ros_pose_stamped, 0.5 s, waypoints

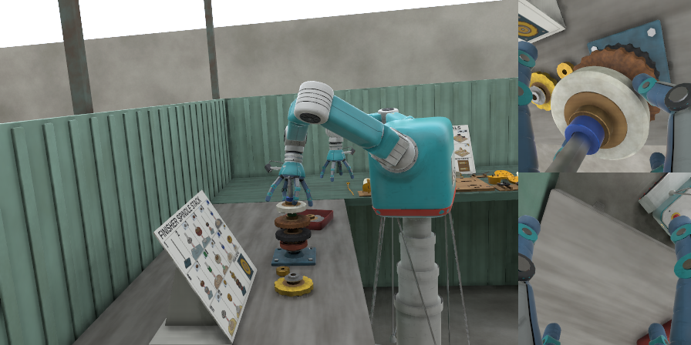R 393 -352 915, 1 0 -100, 1 100 0, 126, tips 0 -73 123, 73 0 123, 0 72 123, -72 0 123. L 352 345 969, 3 32 -95, 70 -68 -21, 65, tips 0 40 126, 75 0 122, 0 -38 125, -74 0 122. Base. Camera -199 1695 1324, 43 -89 -17, -90 -42 -7
right_pose: {position: {x: 0.3932, y: -0.3520, z: 0.9145}, orientation: {x: 0.004, y: 1.000, z: 0.001, w: 0.004}}
right_gripper: {position: 0.1261}
right_thumb: {thumb_x: 0.0000, thumb_y: -0.0731, thumb_z: 0.1231}
right_index: {index_x: 0.0727, index_y: 0.0000, index_z: 0.1232}
right_middle: {middle_x: 0.0000, middle_y: 0.0724, middle_z: 0.1233}
right_ring: {ring_x: -0.0724, ring_y: 0.0000, ring_z: 0.1234}
left_pose: {position: {x: 0.3520, y: 0.3445, z: 0.9693}, orientation: {x: -0.913, y: -0.372, z: -0.077, w: 0.146}}
left_gripper: {position: 0.0652}
left_thumb: {thumb_x: 0.0000, thumb_y: 0.0402, thumb_z: 0.1256}
left_index: {index_x: 0.0748, index_y: 0.0000, index_z: 0.1222}
left_middle: {middle_x: 0.0000, middle_y: -0.0384, middle_z: 0.1246}
left_ring: {ring_x: -0.0743, ring_y: 0.0000, ring_z: 0.1223}
base: {forward: 0.0000, left: 0.0000, turn_left: 0.000}

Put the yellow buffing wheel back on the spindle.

right_pose: {position: {x: 0.3938, y: -0.3515, z: 0.9146}, orientation: {x: 0.004, y: 1.000, z: 0.001, w: 0.004}}
right_thumb: {thumb_x: 0.0000, thumb_y: -0.0730, thumb_z: 0.1231}
right_index: {index_x: 0.0722, index_y: 0.0000, index_z: 0.1233}
right_middle: {middle_x: 0.0000, middle_y: 0.0723, middle_z: 0.1234}
right_ring: {ring_x: -0.0723, ring_y: 0.0000, ring_z: 0.1234}
left_pose: {position: {x: 0.3517, y: 0.3455, z: 0.9647}, orientation: {x: -0.914, y: -0.373, z: -0.076, w: 0.143}}
left_gripper: {position: 0.1261}
left_thumb: {thumb_x: 0.0000, thumb_y: 0.0727, thumb_z: 0.1237}
left_index: {index_x: 0.0728, index_y: 0.0000, index_z: 0.1232}
left_middle: {middle_x: 0.0000, middle_y: -0.0737, middle_z: 0.1221}
left_ring: {ring_x: -0.0737, ring_y: 0.0000, ring_z: 0.1226}
base: {forward: 0.0000, left: 0.0000, turn_left: 0.001}
